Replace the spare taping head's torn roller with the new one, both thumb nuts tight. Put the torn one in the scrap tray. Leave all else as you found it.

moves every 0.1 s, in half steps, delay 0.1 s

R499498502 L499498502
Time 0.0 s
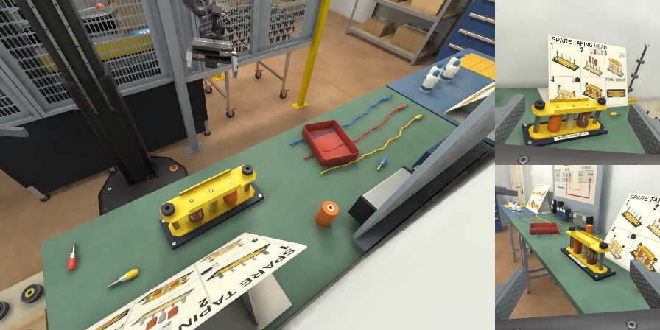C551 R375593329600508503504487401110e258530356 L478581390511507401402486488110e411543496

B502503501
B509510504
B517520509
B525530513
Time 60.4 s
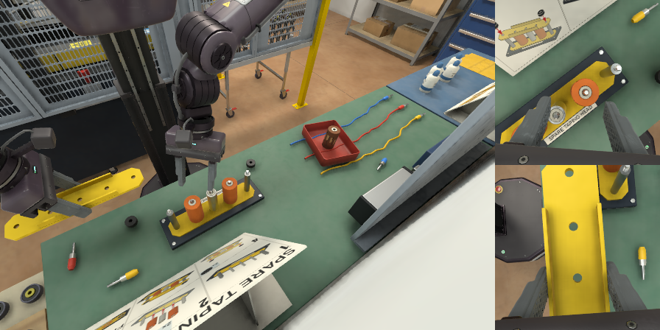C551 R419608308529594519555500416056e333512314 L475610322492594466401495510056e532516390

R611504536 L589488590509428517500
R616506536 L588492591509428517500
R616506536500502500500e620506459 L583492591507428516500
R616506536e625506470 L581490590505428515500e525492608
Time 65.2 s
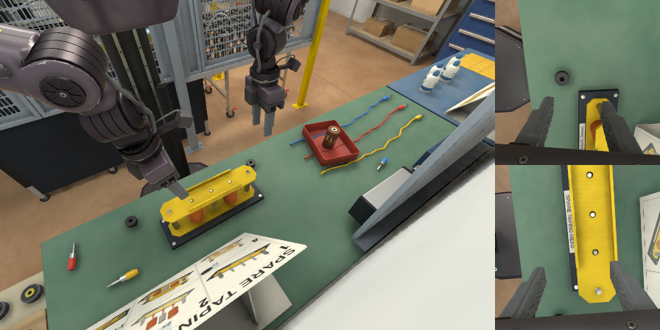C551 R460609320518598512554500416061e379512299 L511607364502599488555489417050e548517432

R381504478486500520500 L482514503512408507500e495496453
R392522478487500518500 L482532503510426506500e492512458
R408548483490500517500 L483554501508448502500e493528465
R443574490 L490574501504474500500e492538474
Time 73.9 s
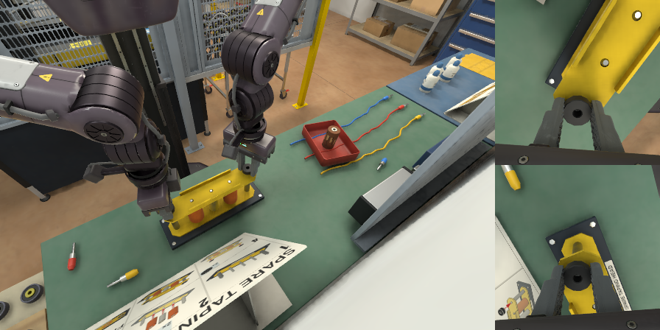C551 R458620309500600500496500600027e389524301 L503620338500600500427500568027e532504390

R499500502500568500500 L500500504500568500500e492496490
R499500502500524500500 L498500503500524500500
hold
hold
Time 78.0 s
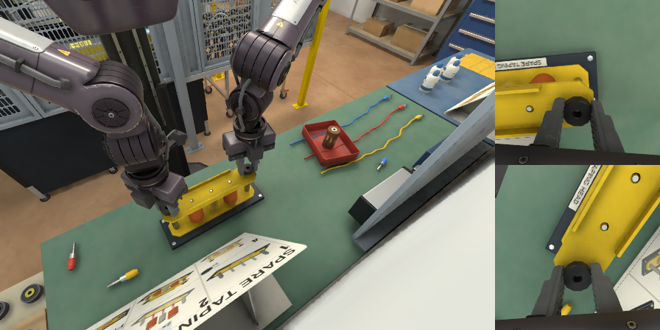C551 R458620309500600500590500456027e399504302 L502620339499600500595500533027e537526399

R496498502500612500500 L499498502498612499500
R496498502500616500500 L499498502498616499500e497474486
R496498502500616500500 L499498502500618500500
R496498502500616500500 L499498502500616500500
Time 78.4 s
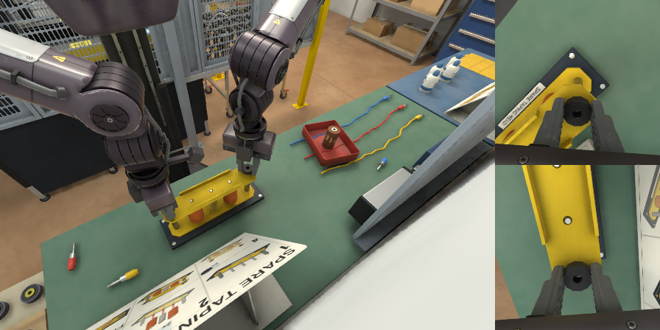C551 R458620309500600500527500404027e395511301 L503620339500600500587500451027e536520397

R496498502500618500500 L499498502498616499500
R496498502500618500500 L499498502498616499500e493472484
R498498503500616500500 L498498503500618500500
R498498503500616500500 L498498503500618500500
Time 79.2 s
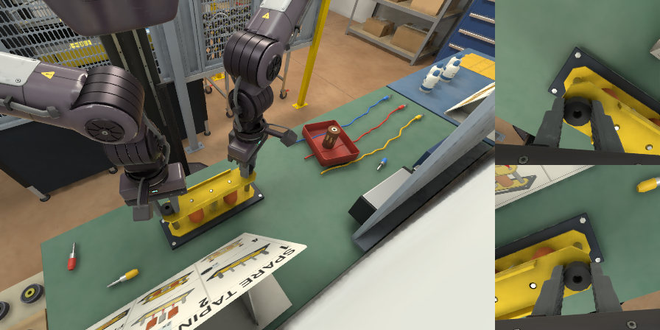C551 R458620309500600500400500493027e389524301 L503620338500600500434500425027e533508392

R498498503500618500500e503508502 L498498503500618500500
R498498503500616500500e506500501 L498498503500616500500e490488489
R498498503500616500500e507498500 L500498504500616500500e501504498
R498498503500618500500e506502501 L500498504500616500500e500504500
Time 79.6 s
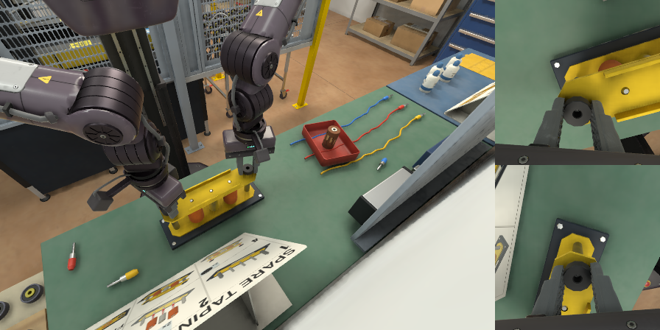C551 R458620309500600500432500573027e389525301 L503620338500600500400500503027e532504390

R498498503500616500500e506504501 L500498504500616500500e498502496
R498498503500616500500e506502501 L500498504500618500500e502506501
R498498503500616500500e506500501 L500498504500618500500
R499498502500610500500e506498501 L500498504500608500500e498502499
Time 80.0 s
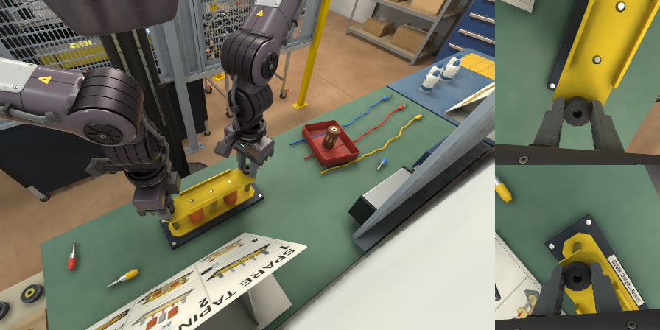C551 R458620309500600500514500599027e389525301 L502620338500600500440500580027e531504390

R499498502500568500500 L500498504500566500500
R499498502500524500500 L500498504500522500500
L500498504500504500500
hold
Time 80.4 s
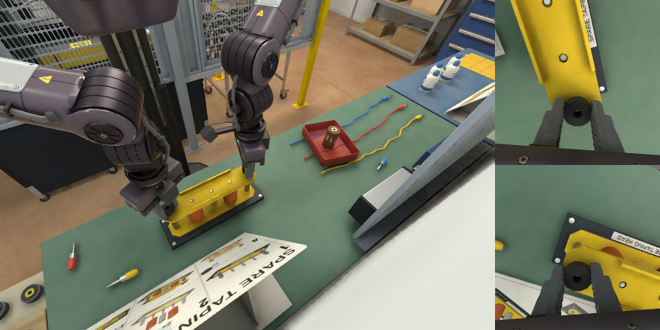C551 R458620309500600500553500585027e389525301 L502620338500600500477500597027e532504390

L499498502
hold
hold
hold
R499498502500500500511 L499498502500500500511
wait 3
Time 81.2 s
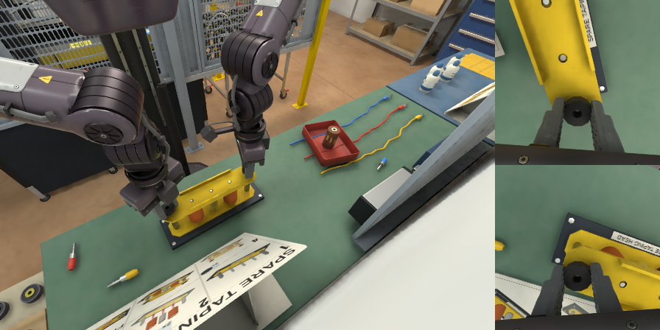C551 R458620309500600500553500585027e389525301 L502620338500600500477500597036e532504390

hold
hold
R498498503500496500500 L499498502500496500500
R498498503500460500500 L500498504500460500500
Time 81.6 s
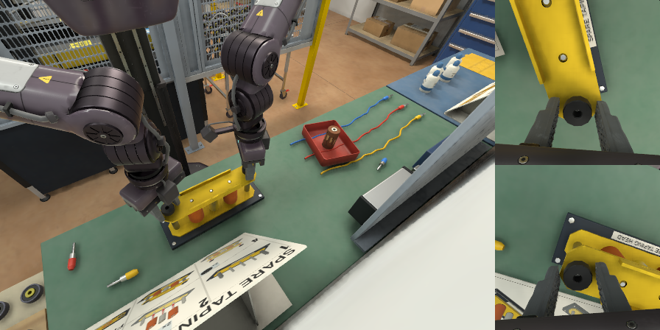C551 R458620309500600500553500585038e389525301 L502620338500600500477500597038e532504390

R499498502500416500500 L500500504500416500500
R499498502500394500500e513474498 L500500504500394500500
R499498502500388500500 L501500503500388500500
R499498502500388500500 L501498503500388500500
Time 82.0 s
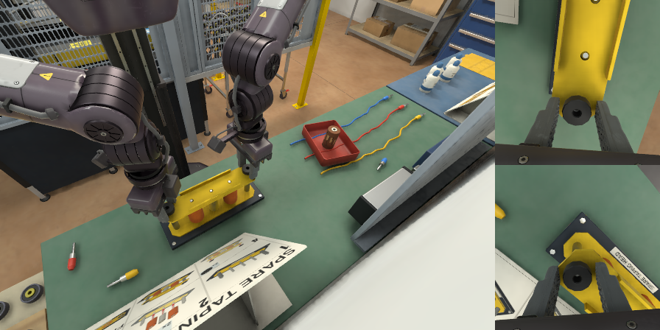C551 R457620309500600500492500600038e391520300 L502620339500600500424500565038e534511393

R499500502500388500500 L499498502500388500500
R498500503500388500500e518472501 L499498502500388500500e503526507
R499498502498388499500 L499500502500388500500
R499496502500388500500 L499500502500388500500
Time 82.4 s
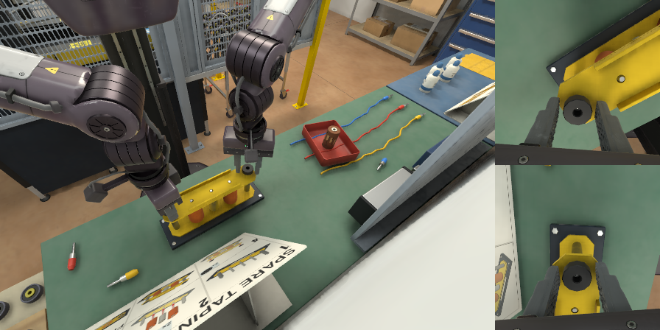C551 R458620309500600500427500568038e393516300 L503620339500600500400500496038e536515395

R499498502500388500500 L498500503500388500500
R499498502500388500500e520470505 L499498502501388498500
R497498501500388500500 L499498502500388500500
R499498502500388500500 L497498501500388500500e497520501
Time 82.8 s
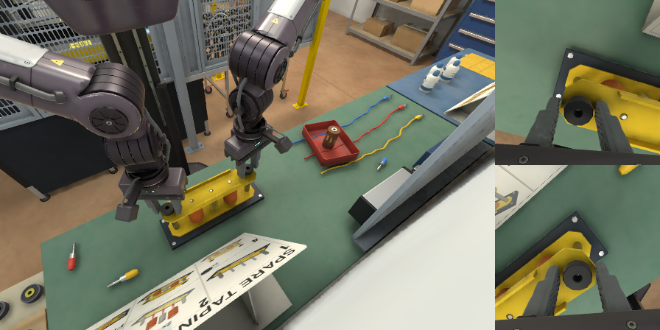C551 R458620309500600500401500489038e396510301 L503620339500600500438500422038e536521397

R498498503500388500500 L499498502500388500500
R499498502500386500500e511486504 L497498501500388500500e497516501
R497500501500388500500e506496501 L498500503500388500500e498504496
R497500501500388500500e504498500 L499500502500388500500e497500493
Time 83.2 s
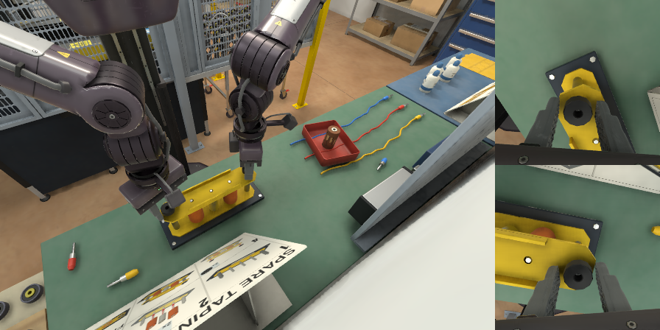C551 R458620309499600500444500417038e399505302 L503620339500600500518500402038e537526399

R499498502501388498500e500504500 L499498502500388500500e497496493
R499498502501388498500e498506499 L497498501500386500500
R497498501500388500500e504500500 L497498501500386500500e497500493
R497498501500388500500e508504502 L498500503500388500500
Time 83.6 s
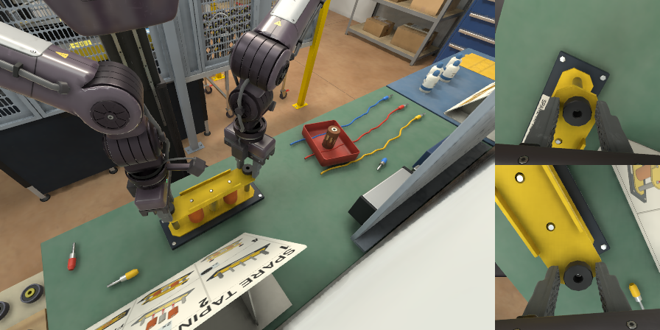C551 R458620309500600500525500403038e399504302 L503620339500600500586500450038e537526399

R499498502500390500477e504502500 L499498502500392500477e499498497
R499500502500426500500 L500500504500426500500e499492495
R499498502500470500500e506504501 L499496502500470500500
hold
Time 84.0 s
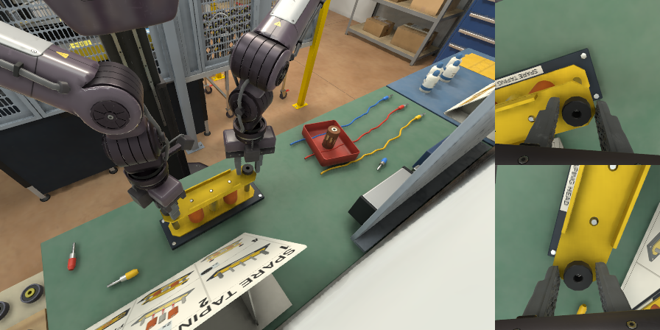C551 R458620309500600500584500445038e399504302 L503620339500600500598500521038e537525398

hold
hold
R498500503500504500500 L499500502500504500500
R498500503500542500500 L499500502500540500500
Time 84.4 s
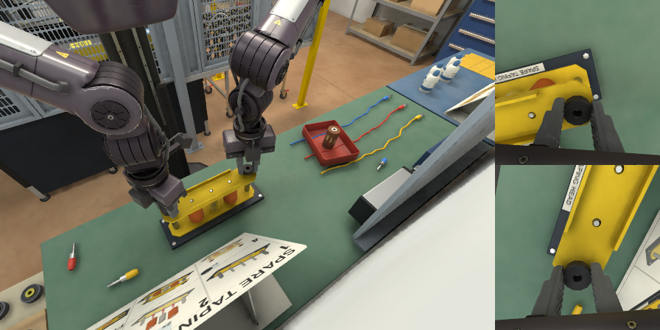C551 R458620309500600500585500447027e399504302 L503620339500600500597500523027e537524398

R498500503500588500500 L499500502500588500500
R498500503500612500500 L499500502500612500500
R498500503500616500500 L499500502500616500500e497472486
R498500503500618500500 L499500502500618500500
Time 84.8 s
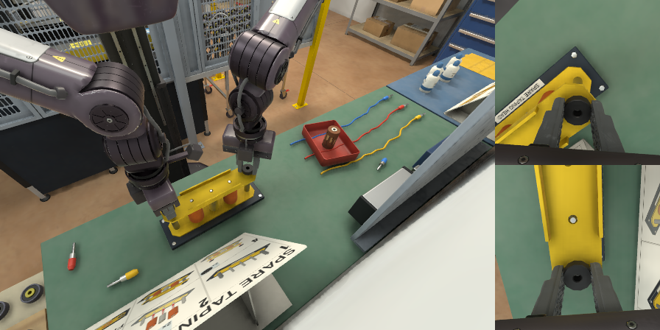C551 R458620309500600500546500411027e396509301 L503620339500600500595500469027e536522397

R498500503500618500500 L499500502500618500500
R498500503500618500500e493526500 L498500503500616500500e492474482
R498500503500618500500 L498500503500616500500
R498500503500618500500 L498500503500618500500
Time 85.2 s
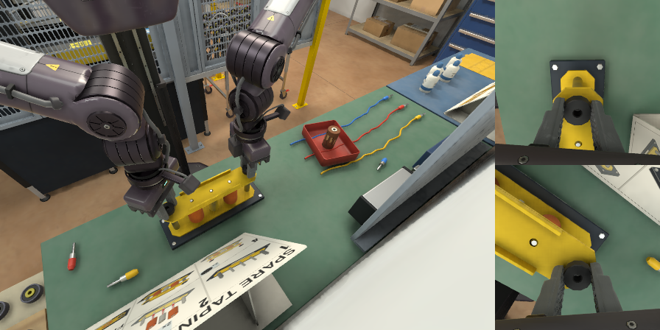C551 R458620309500600500460500408027e393516300 L503620339500600500536500407027e535515395

R498500503500618500500 L498500503500618500500e490474485
R498500503500618500500 L498500503500616500500
R498500503500618500500e498524503 L498500503500618500500e485468482
R498500503500616500500 L498500503500618500500
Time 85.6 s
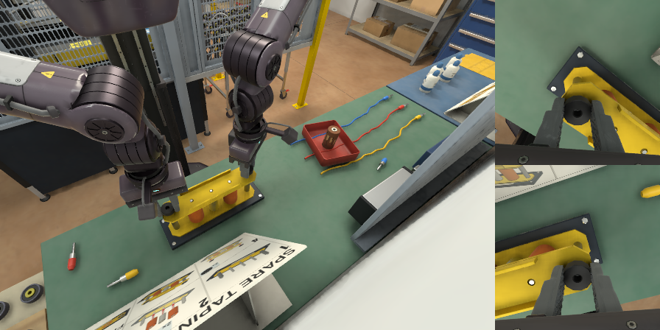C551 R458620309500600500403500475027e390522301 L503620338500600500450500413027e534509392

R498500503500616500500e501516503 L498500503500616500500e489486487
R498500503500618500500e503506502 L498500503500616500500e498502499
R498500503500618500500 L500500504500618500500e496500495
R498500503500616500500e506502501 L500500504500618500500e498504496
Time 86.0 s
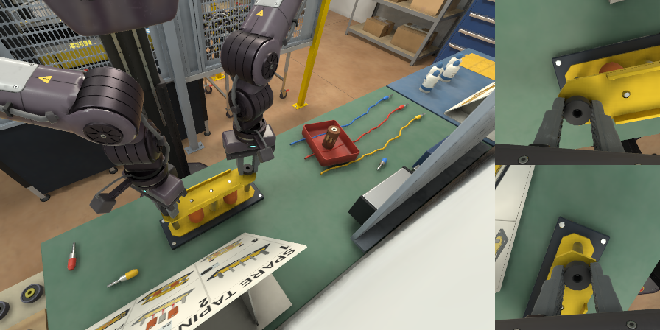C551 R458620309500600500427500568027e389526301 L503620338500600500400500496027e532504390

R498500503500616500500 L500500504500616500500e503512502
R498500503500618500500e504498500 L500500504500616500500
R498500503500618500500e506500501 L500500504500616500500e494500494
R498500503500616500500e507496500 L500500504500618500500e501508498
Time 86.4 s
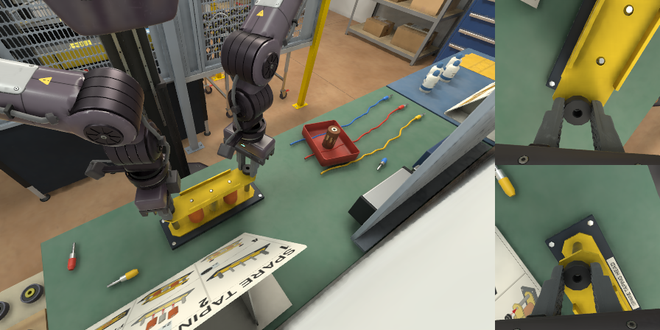C551 R458620309500600500496500600027e389525301 L502620338500600500426500567027e531504390

R498500503500614500500 L500500504500614500500e498504496
R498500503500578500500 L500500504500576500500
R498500503500530500500 L500500504500530500500
hold
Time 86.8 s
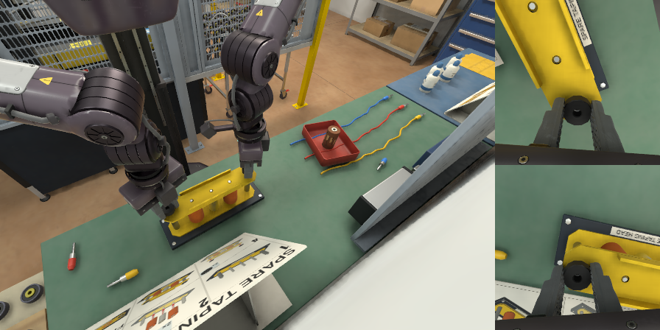C551 R458620309500600500566500575027e389526301 L502620338500600500493500600027e531504390

hold
R498500503500500500511 L500500504500498500511
hold
hold
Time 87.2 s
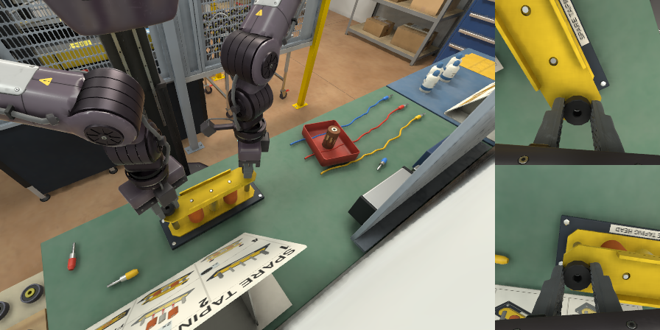C551 R458620309500600500569500573027e389526301 L502620338500600500496500600027e531503390

hold
hold
hold
R500498500500496500500 L500498500500496500500
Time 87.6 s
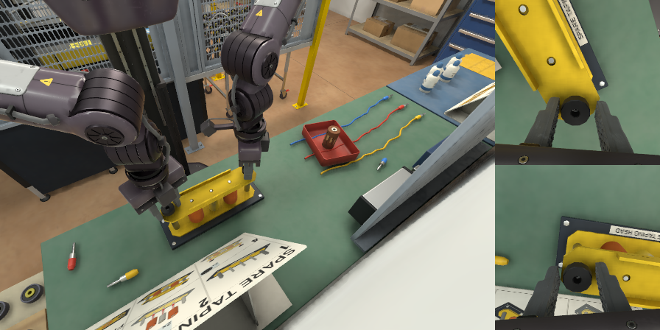C551 R457620310500600500568500573038e389527301 L502620339500600500496500600038e531504390

R500498500500460500500 L500500500500462500500
R499498502500416500500 L500500500500416500500
R499498502500394500500e511474497 L499498502500392500500
R499498502500388500500 L499498502500388500500
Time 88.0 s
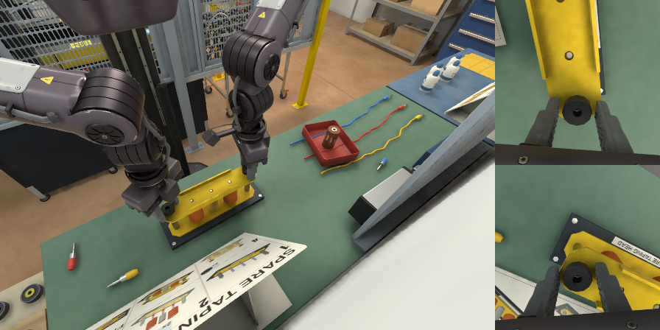C551 R457620309500600500522500597038e390523301 L503620339500600500446500584038e533508392

R499498502500388500500 L499498502500388500500
R499498502500388500500e516476500 L499498502500388500500
R499498502500388500500 L497500501500388500500
R499498502500386500500e518472501 L499500502498388499500
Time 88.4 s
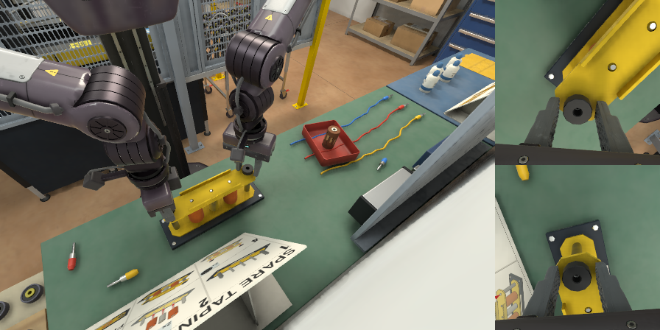C551 R458620309500600500441500581038e392518301 L503620339499600500401499515038e535515395

R499498502500386500500 L498498503501388498500
R499498502500388500500 L498498503500388500500
R499498502500388500500e519470504 L499500502500388500500e500522504
R499498502500388500500 L499500502500388500500
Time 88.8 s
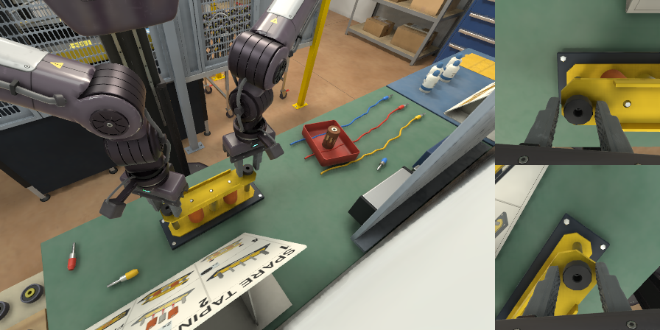C551 R458620309499600500402499519038e394513301 L503620339500600500418500443038e536520397

R499498502500388500500 L497498501500388500500
R499500502500388500500e519470507 L499498502500388500500
R497498501500388500500 L499498502501388498500
R497498501500388500500e510488503 L499500502501388498500e498502496
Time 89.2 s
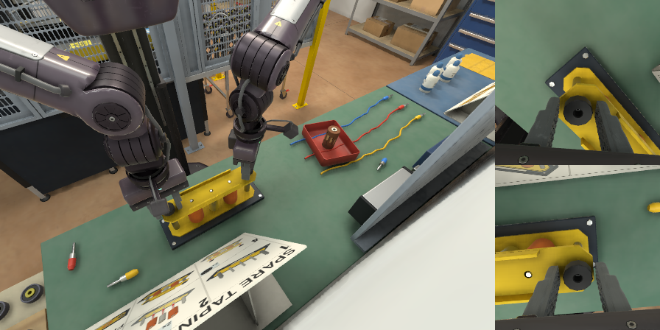C551 R458620309500600499429499430038e399504302 L503620339500600500499500400038e537526399

R499498502500388500500e498504499 L497500501500388500500
R499500502502388501500e500508500 L497498501500388500500e498496496
R496500502502388501500e504502500 L498498503500388500500e499496497
R497498501500388500500e502500501 L499496502500388500500e497494493
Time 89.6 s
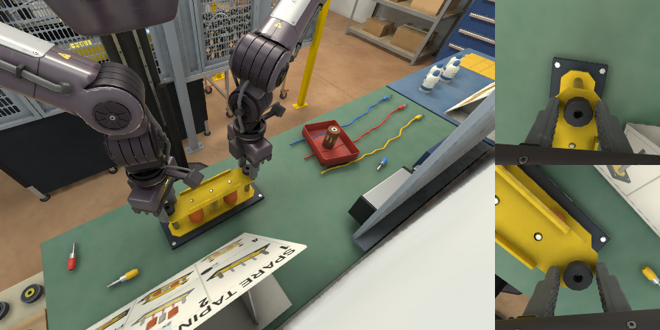C551 R458620309499600500496500400038e399505302 L503620339500600500567500426038e537526399

R499498502500388500500e502502501 L498500503500386500500e498500496
R499498502500390500477e502502501 L499498502500390500477e496504495
R499500502500426500500 L499500502500426500500
R499500502500472500500 L499498502500472500500
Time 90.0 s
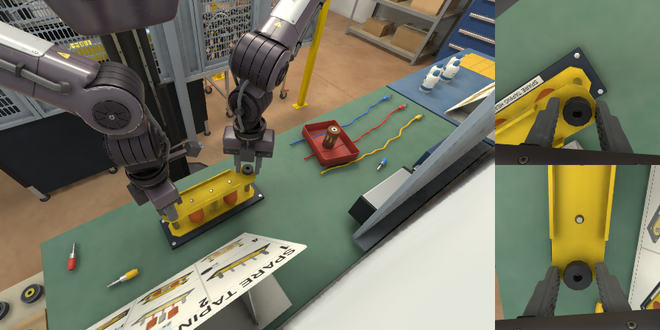C551 R458620309500600500569500428038e399505302 L503620339500600500600500498038e537526399

R499498502 L499498502
L499498502500500500500
hold
R498498503500504500500 L499498502500504500500
R498498503500540500500 L499498502500540500500e498486492
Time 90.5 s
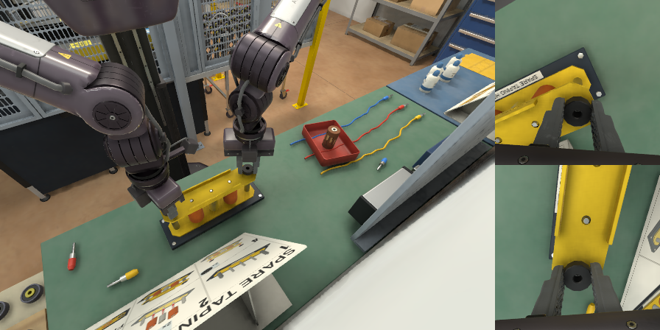C551 R458620309500600500573500432027e400504302 L503620339500600500600500504027e536526399

R498498503500586500500 L499498502500586500500
R498498503500612500500 L499498502500612500500
R498498503500618500500 L499498502500616500500
R498498503500618500500 L499498502500618500500e495474485
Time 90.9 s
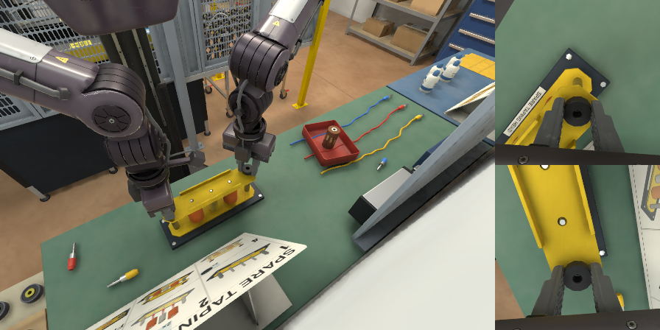C551 R458620309499600500528500404027e397509301 L503620339500600500587500452027e536523398

R498498503500618500500 L499498502500618500500
R498498503498620499500 L498498503500618500500e493472484
R498498503498618499500 L498498503500616500500
R498498503498618499500 L498498503500618500500
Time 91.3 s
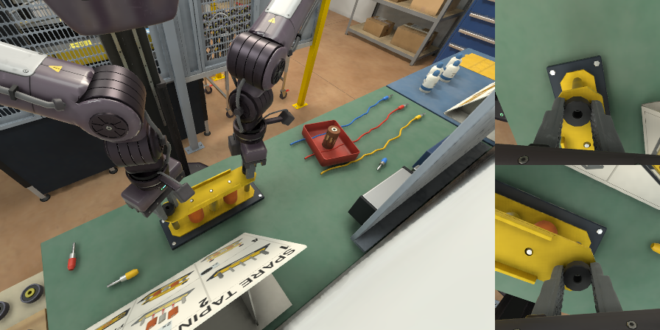C551 R458620309500600500434500425027e392518300 L503620339500600500506500400027e535515395

R498498503498618499500e495528501 L498498503500618500500e491470480
R498498503498618499500 L498498503500616500500
R498498503498618499500 L498498503500616500500
R498498503500618500500 L498498503500618500500e485472482
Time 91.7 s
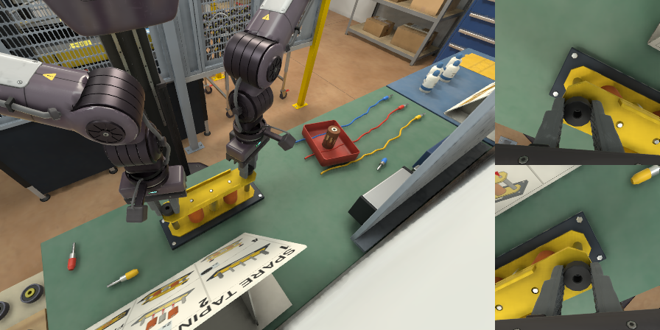C551 R458620309500600500400500494027e390522301 L503620338500600500434500425027e534510392

R498498503499618502500e501514503 L497498505500618500500
R498498503499616502500e506500501 L499498506500616500500e490486489
R498498503499616502500 L499498506500618500500e496500495
R498498503499618502500e506500501 L500498504500618500500e498504496
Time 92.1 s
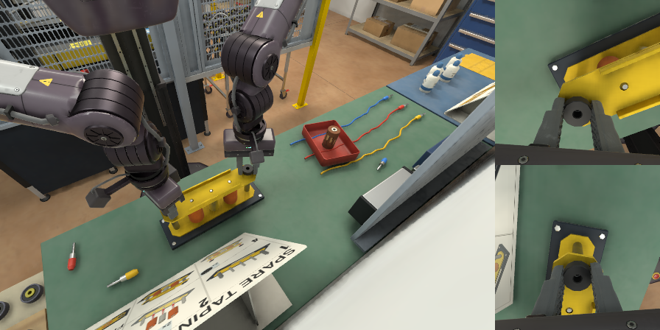C551 R458621309500600500432500574027e389525301 L503620338500600500400500504027e532504390

R498498503499618502500e506498501 L500498504500618500500e496504495
R498498503500618500500e507496500 L500498504500616500500e499508497
R498498503500616500500 L500498504500616500500
R498498503500606500500e507496500 L500498504500606500500e497502493
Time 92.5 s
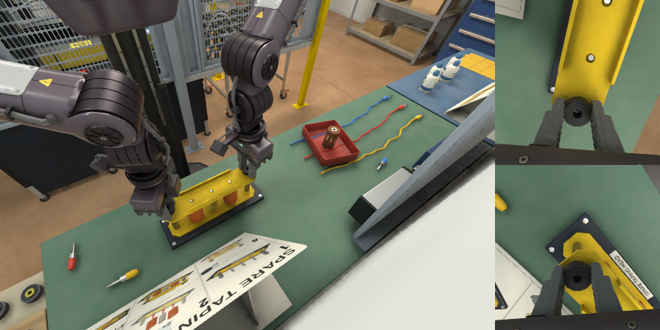C551 R458621309500600500516500599027e389526301 L502620338500600500441500581027e532505390

R498498503500594500500 L500498504500594500500
R498498503500576500500 L500498504500576500500
R498498503500560500500e503508502 L501498503500558500500
R498498503500536500500 L501498503500536500500
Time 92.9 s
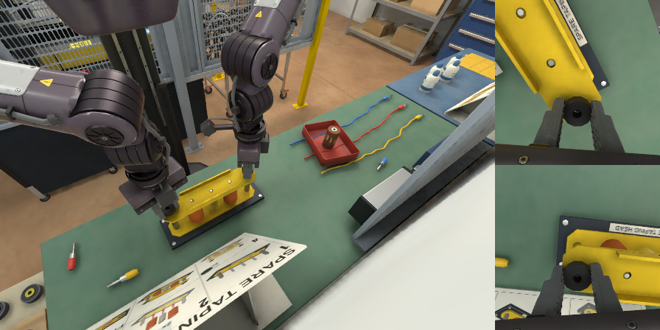C551 R458621309500600500575500566027e389527301 L502620339500600500506500600027e531503389

R499498502500516500500
hold
hold
R499498502500506500523 L500498504500506500523
